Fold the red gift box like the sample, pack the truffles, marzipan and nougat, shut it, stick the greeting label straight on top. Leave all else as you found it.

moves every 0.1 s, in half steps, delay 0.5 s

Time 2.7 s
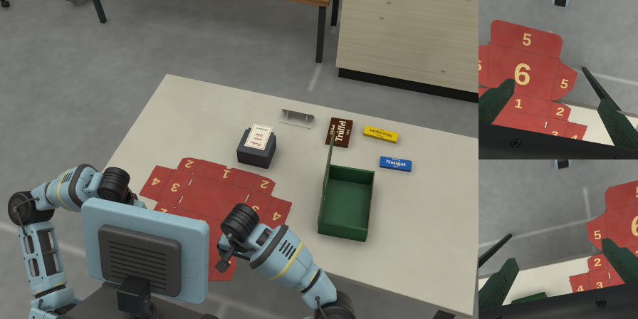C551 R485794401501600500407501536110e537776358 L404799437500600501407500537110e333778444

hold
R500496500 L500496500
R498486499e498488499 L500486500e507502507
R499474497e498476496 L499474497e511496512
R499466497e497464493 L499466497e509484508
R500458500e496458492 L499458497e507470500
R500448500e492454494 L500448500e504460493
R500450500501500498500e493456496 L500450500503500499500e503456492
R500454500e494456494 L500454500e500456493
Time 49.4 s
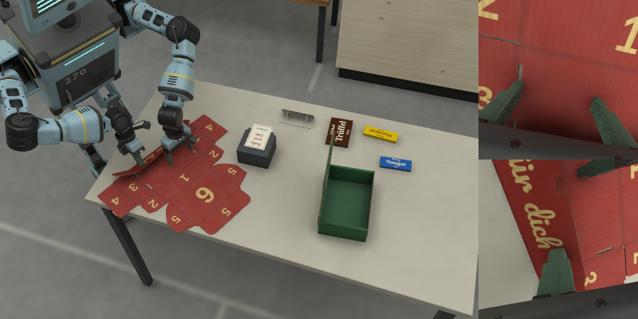C551 R384851535518597483568475431000e314768507 L420855546501600498428500430089e434764613

hold
hold
hold
L498530506503502502500
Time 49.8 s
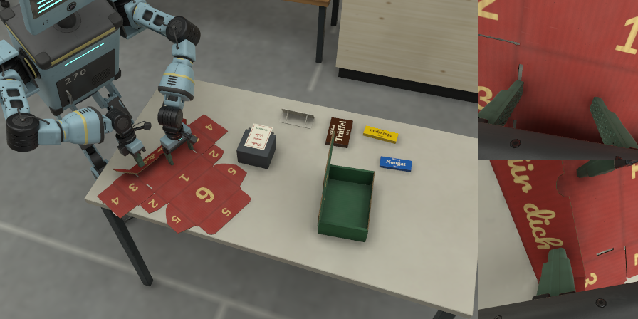C551 R385851535517597483568476431000e314769507 L420855546501600498428500430089e434764613

hold
hold
hold
hold
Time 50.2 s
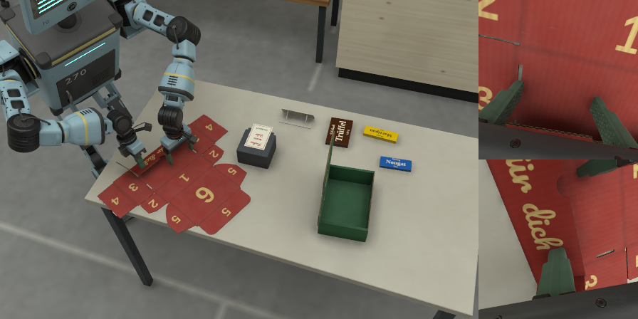C551 R385853534517597483569476431000e314769507 L420855546501600499428500430089e434764613

R502492494502506501500
R500466493504514501500
R496434495508524498500
R486416503513534499500e473452494
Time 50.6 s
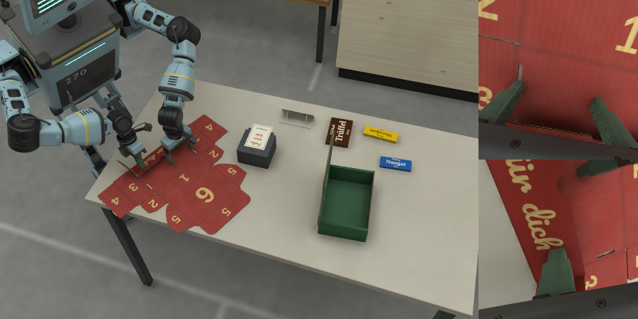C551 R385853534517597483569476431000e314769507 L420855546501600499428500430089e434764613

R470430513517546499500
R456456523522554500500
R446478531525560502500
R441482531525566502500
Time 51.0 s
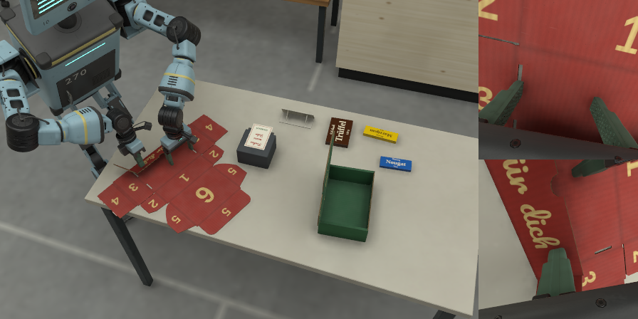C551 R385847534516597484564477426000e312765506 L420855546501600499428500430089e434764613

R447490525523568501500e454496486
R457498517522570503500
R468504508521568502500
R476508501518566502500
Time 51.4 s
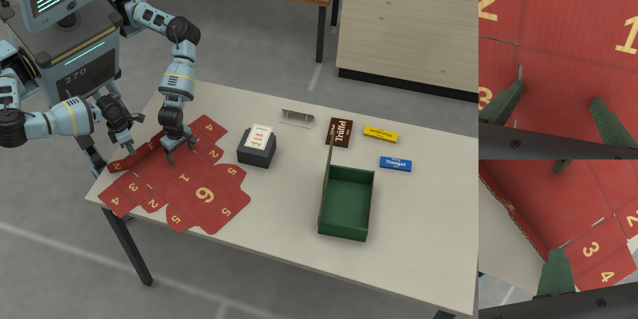C551 R377834538513599492533488406000e304760504 L420855546501600499428500431089e433764613

R478510497519564503500
R479510498519564503500e464506493
R482508498515552503500
R489506498509534504500
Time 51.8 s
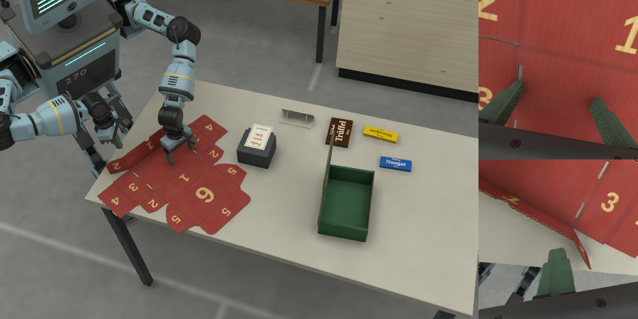C551 R367831543511599501489503401000e297760502 L420855546501600499428500431089e434764613

R497506498505516503500
hold
hold
R501536496
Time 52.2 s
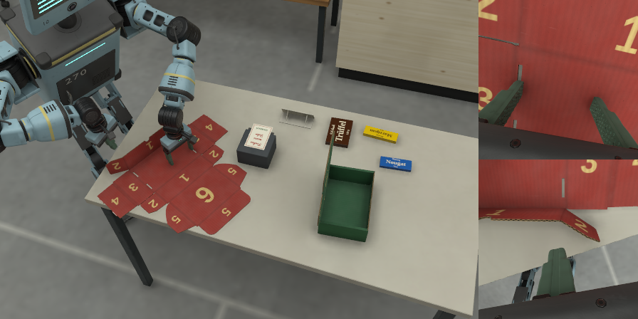C551 R361833543512599510443515419000e289763500 L420855546501600499428500431089e434764613

R498568492
R498580492
R497570491
R491552477
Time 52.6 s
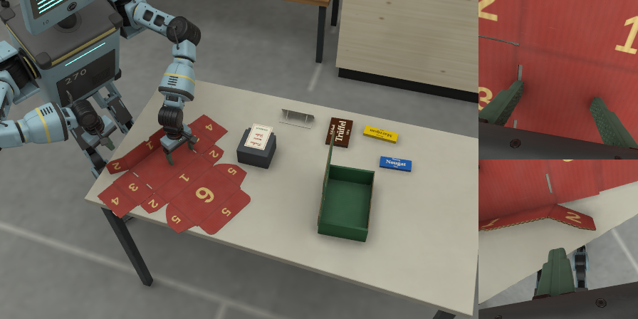C551 R360833543512598512431517430000e287763500 L420855546501600499428500431089e434764613

R489530459e473508497
R497514443e475500498
R508506433e484498499
R522502438
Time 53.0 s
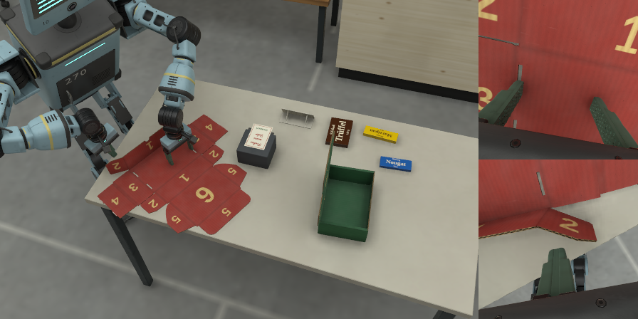C551 R359846542512599513431517429000e288771499 L420855546501600499428500431089e434764613

R535500447
R548500460
R558502471
R564502487
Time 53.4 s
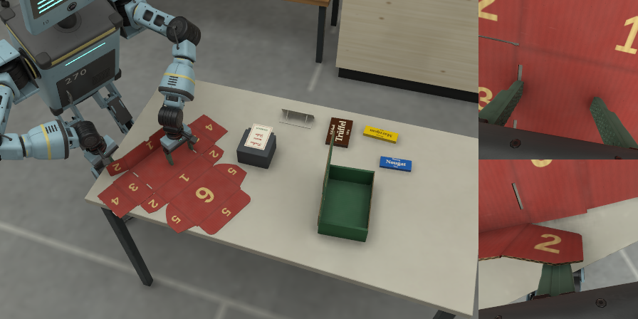C551 R358852533512598512431517429000e283773499 L420855546501600499428500431089e434764613

R567502504
R563502520
R554502531e555498515
R542500542e546494514
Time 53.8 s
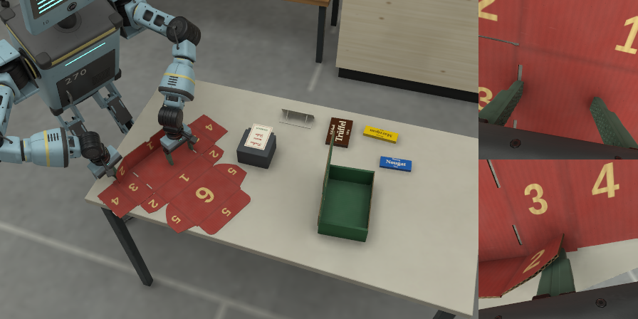C551 R364852523512598513431517429000e287773499 L420855546501600499428500431089e434764613

R531500547
R516504549
R505502547
R499502538
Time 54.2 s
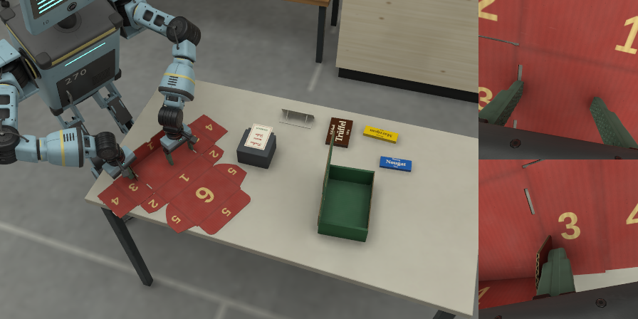C551 R377852524512599512431517429000e299775502 L420855546501600499428500431089e434764613

R498502525
R497502512
R499502502
hold
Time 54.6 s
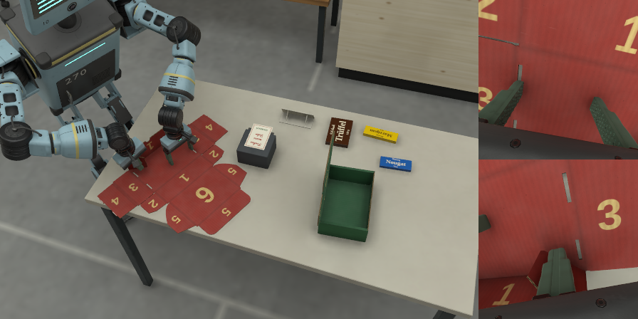C551 R384852535512599512431517429000e308774504 L420855546501600499428500431089e434764613

hold
hold
R503490485
R503472466
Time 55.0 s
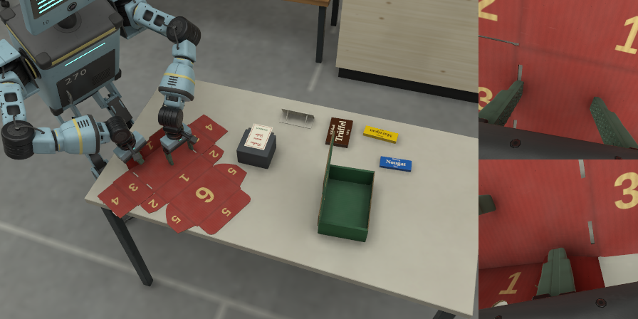C551 R383852540512599512431517429000e309774505 L420855546501600499428500431089e434764613

R498444446
R488426432
R479428426
R478448428499500502500e462470492
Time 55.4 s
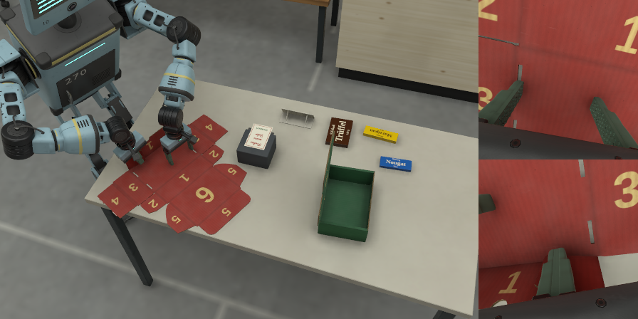C551 R383852540512599512431517429000e309774505 L420855546501600499428500431089e434764613

R492486418496500507500
R513520405492500509500
R528546393491500511500
R535554386491500511500
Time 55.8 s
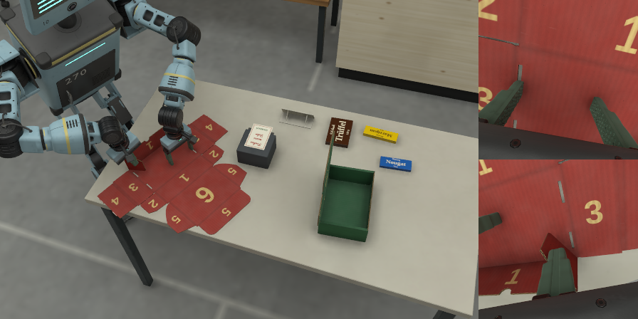C551 R380837526512599512431517429000e300767502 L420855546501600499428500431089e434764613

R532554394489500509500
R528552411489500509500
R519548438
R513546466496500502500
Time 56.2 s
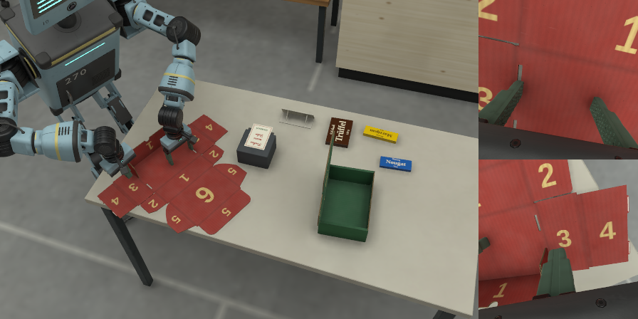C551 R381837509508599508431511429000e300766502 L420855546501600499428500431089e434764613

R508544484
R503540495497500501500
R501530498
R503520499
